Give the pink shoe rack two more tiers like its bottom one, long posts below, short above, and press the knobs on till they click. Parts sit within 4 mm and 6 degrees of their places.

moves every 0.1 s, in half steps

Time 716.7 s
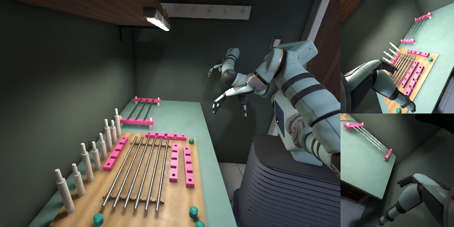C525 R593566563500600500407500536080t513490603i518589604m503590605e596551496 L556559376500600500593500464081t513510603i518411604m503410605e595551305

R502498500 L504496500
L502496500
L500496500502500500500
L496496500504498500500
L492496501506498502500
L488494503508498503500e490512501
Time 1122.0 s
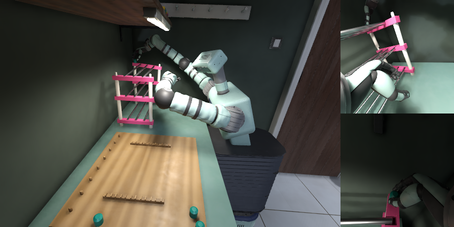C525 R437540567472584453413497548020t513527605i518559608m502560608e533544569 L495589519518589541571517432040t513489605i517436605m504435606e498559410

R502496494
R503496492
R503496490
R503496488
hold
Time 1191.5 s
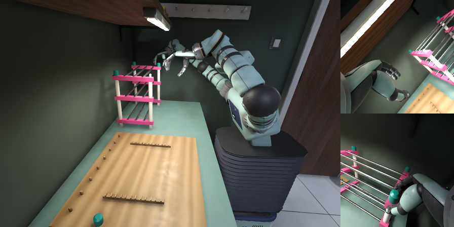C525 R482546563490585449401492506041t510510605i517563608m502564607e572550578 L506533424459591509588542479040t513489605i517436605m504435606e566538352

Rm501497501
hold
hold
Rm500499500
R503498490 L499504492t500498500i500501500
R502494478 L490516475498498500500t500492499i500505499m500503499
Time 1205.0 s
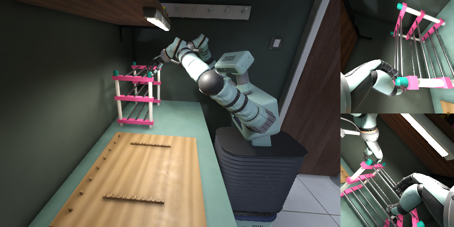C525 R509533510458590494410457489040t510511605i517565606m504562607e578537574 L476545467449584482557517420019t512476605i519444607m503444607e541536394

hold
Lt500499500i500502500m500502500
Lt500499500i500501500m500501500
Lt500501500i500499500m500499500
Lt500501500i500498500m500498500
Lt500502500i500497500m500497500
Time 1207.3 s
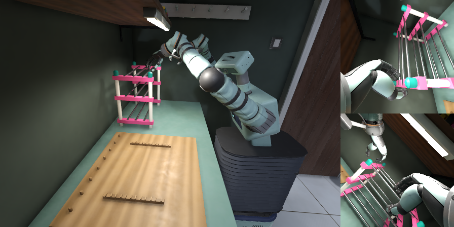C525 R509533510458590495410457489040t510511605i517565606m504562607e578537574 L476539467449584482557517420032t512483604i518438605m503438605e542534396

L502496494513502493500t501496501i500505500m500505500
L503498492525508484500
R502496496 L501498490530510480500t500496500i500505500m500505500
L499500490530510478500t500495500i500505500m500505500
L501500492530510478500t500494500i500505500m500505500
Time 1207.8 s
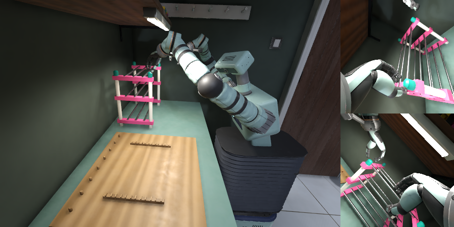C525 R509533509458590495410457489040t510511605i517565606m504562607e578537574 L476539466463593506555527421021t513478605i518445605m503445606e540539392

L502500494530510478500i500506500m500506500
L503500492530508478500t500495500i500506500m500506500
L501500492527508482500t500494500i500506500m500506500
L500504496517506489500
L502508498t500498499i500502499m500501499
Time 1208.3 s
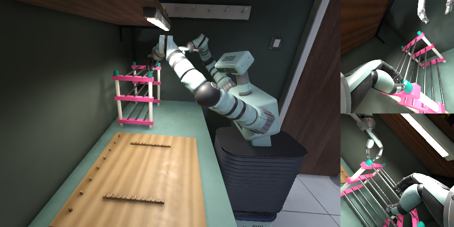C525 R509533509458590495410457489040t510511605i517565606m504562607e578537574 L476541466479593529555536424005t513470605i518453606m503453606e537545387

L502510500t500494498i499505499m500503499
L500512500500500500500t500498500i500501500m500501500
L498516498t500497500i500501500m500501500
L496522500t501494498i500503498m500503499
L494526500t501490496i500507497m500505498e498508496
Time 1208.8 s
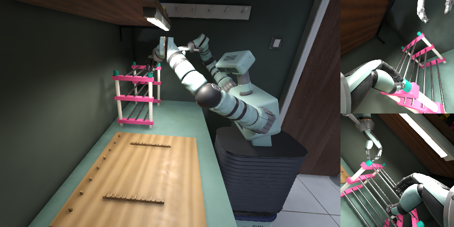C525 R510533509458590495410457489040t510511605i517565606m504562607e578537574 L477541466478593530554537425003t513467604i518453605m503451605e537547386

L492528499
Lt500495499i500505499m500504500
L492526501
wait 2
L496512502
L498498502t500501499i500500499m500499500
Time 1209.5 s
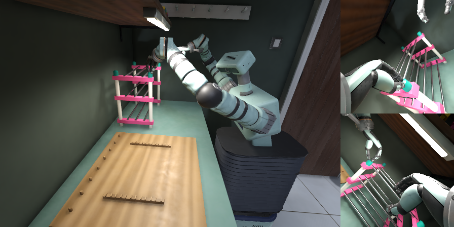C525 R510533509458590495410457489040t510511605i517565606m504562607e578537574 L477541466478593530554537425002t513467604i518453606m503452605e537546385

L500492502t500511500i500490500m500490501
L506486500496500502500t500518500i500482500m500484500
L510484501487496509500t500519500m500484500
L510490505477492516500t500512500m500491500
L508496507470490522500t500505500
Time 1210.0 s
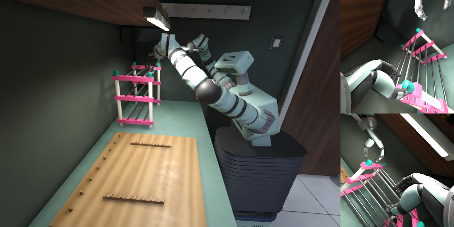C525 R510533509458590495410457489040t510511605i517565606m504562607e578537574 L477539466472594520554532423036t513485604i518437605m503436605e539542388

L504498506468490522500
L502498506470490522500
L502498506470490522500
L504496504470490522500
L506498504474490520500
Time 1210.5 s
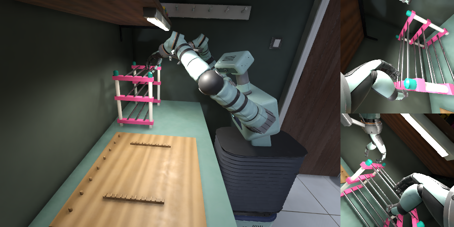C525 R509533509458590495410457489040t510511605i517565606m504562607e578537574 L476539467453588489557521420038t513487604i518436605m503435605e541536395

L504512502483494511500
L502524498494498504500
L502524498
L500520496
L502510498
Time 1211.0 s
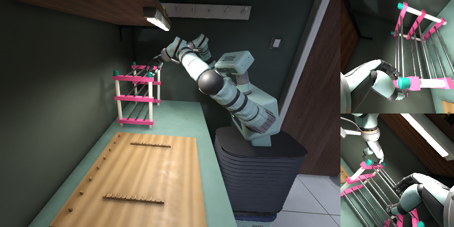C525 R509533509458590495410457489040t510511605i517565606m504562607e578537574 L476545467449584481558518420038t513487604i518436605m503435605e541536394

hold
hold
hold
Lt500494500i500503500m500504500
Li501503501m500503501
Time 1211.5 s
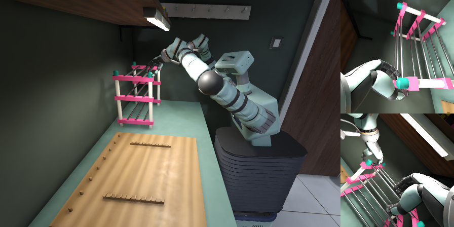C525 R509533509458590495410457489040t510511605i517565606m504562607e578537574 L476545468449584481558518420035t513484604i518437605m503437605e541536394

Lt500494501m500503501
Lt501494501i501503501m500503501
Lt501494500
Lt501494500i500503501m500503501
Lt501495499i499503500m500503500
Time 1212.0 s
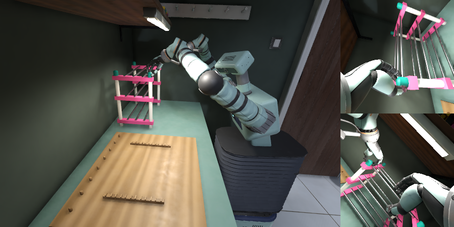C525 R509533509458590495410457489040t510511605i517565606m504562607e578537574 L476545468449584481558518420024t514477605i519440607m503441607e541536394

Lt501493499m500503500
Lt500493499i499504500m500504500
Lt500493499
hold
Lt499495499
Lt499496499
L502496498t498497499
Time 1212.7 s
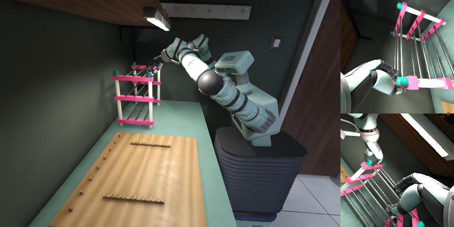C525 R509533509458590495410457489040t510511605i517565606m504562607e578537574 L476545468449584481558518420020t513475605i518442607m503442608e541536394

L502494498t498498499
L502492498
L502490498
Lt499496499
Lt500494499
Lt500493498
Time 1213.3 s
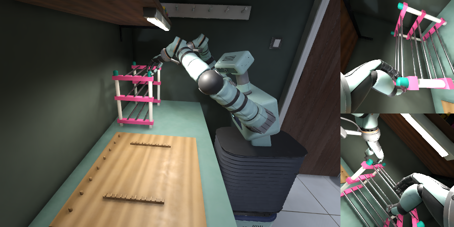C525 R509533509458590495410457489040t510511605i517565606m504562607e578537574 L476544468449584481558518420021t512476605i518443607m503443608e541536395

Lt500492498
Lt500491498
Lt500491498
hold
hold
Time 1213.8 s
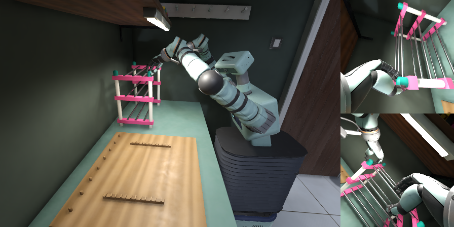C525 R509533509458590495410457489040t510511605i517565606m504562607e578537574 L476544468449584481558518420020t512475605i518442607m503442608e541536395

L504502498
L504506498
hold
L502498498
hold
L502498498
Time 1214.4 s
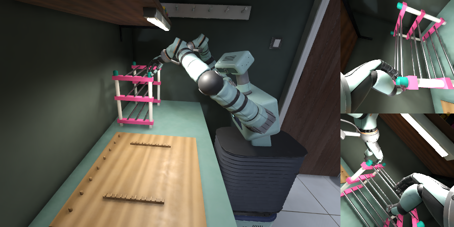C525 R509533509458590494410457489040t510511605i517565606m504562607e578537574 L476545468449584481558518420020t512474605i518442607m503442608e541537394

Lt498506500i500496500m500496500
Lt498508501
Lt499509501
Lt499509500i500497499m500497499
Li500497499m500497499
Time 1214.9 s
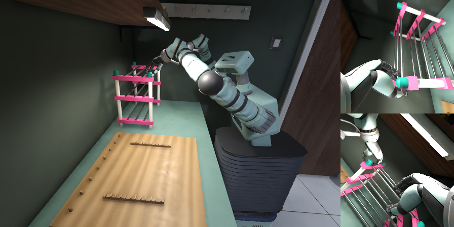C525 R509533509458590495410457489040t510511605i517565606m504562607e578537574 L476545468449584481558518420034t511484605i518438607m503438607e541537394

Lt499505499
Lt499504499i500497499m501497499
Li500497499
hold
Li499500500m500500499
hold
Li500501500
hold
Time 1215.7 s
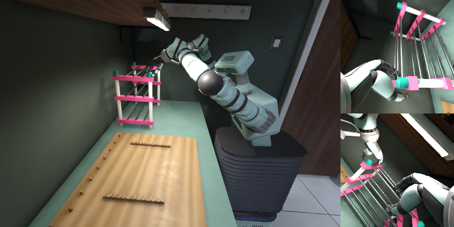C525 R509533509458590494410457489040t510511605i517565606m504562607e578537574 L476545468449584481558518420041t510489604i518435606m503435605e541537394

L504496500t503501500i500497499m500497500
L514492507t503506500i500491500m500491500
L525488516t503511500i500487500m500487500
L536482529t501510500
L545474537e514476531
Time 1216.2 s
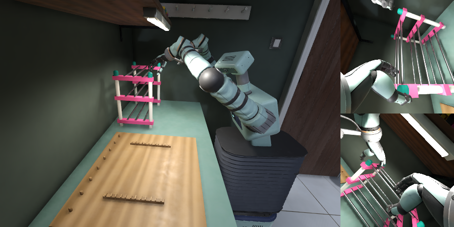C525 R509533509458590495410457489040t510511605i517565606m504562607e578537574 L482542473449584481558518420063t513498604i518422606m503423605e542534397

L549456548e519472544
L546440552e522470558
L542438549
L537444543
L530456534
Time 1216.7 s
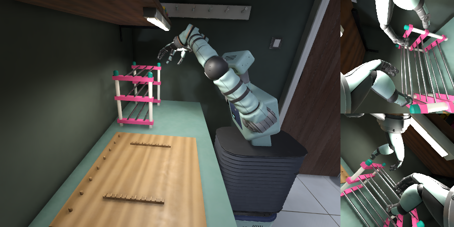C525 R509533510458590494410457489040t510511605i517565606m504562607e578537574 L493528487449584481558517420066t513500604i518422606m503422605e549526411

L522466524
L513480511
hold
hold
hold
